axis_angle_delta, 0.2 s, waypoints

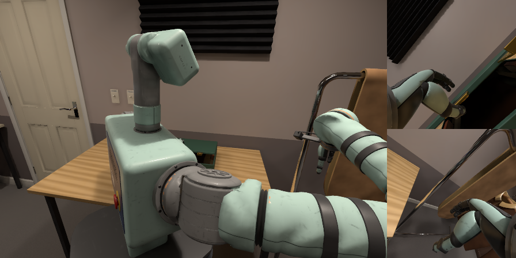R 524 -188 378, 9 2 -100, 96 26 9, 70, tips 13 -2 105, 18 80 105, 4 81 105. L 337 488 171, 42 51 -75, -48 -58 -66, 45, tips 12 -11 105, 18 -68 105, 3 -68 106. Base. Camera -102 -437 703, 46 81 -37, 87 -49 1

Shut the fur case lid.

right position: 0.1 0.0 0.0; gripper: 7.0; middle: 0.0 0.0 0.0
left position: -0.4 -0.5 -3.0; rotation: 0.42 -0.51 -0.75 0.7; gripper: 4.3; thumb: 0.0 -0.2 0.0; index: 0.0 0.1 0.0
base: 0.0 0.0 0.0
